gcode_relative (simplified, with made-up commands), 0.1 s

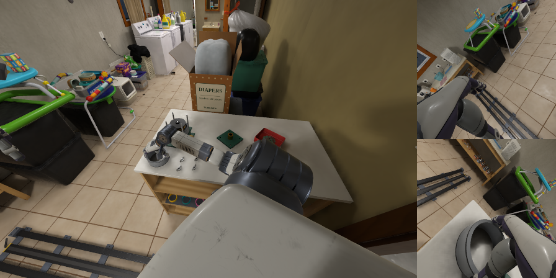R 590 -328 28, 7 -14 -99, 89 46 0, 96, tips 16 -15 121, 21 113 119, 4 111 123, -13 106 121, -28 104 102. L 625 -5 405, 0 0 -100, -100 0 0, 96, tips 15 12 123, 21 -106 124, 4 -106 125, -13 -107 122, -28 -104 102. Base. Head -58 46. Camera 92 -68 661, 37 -60 -72, -85 -52 0

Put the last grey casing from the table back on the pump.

T1 G91 G1 X0.2 Y0.2 Z2.1
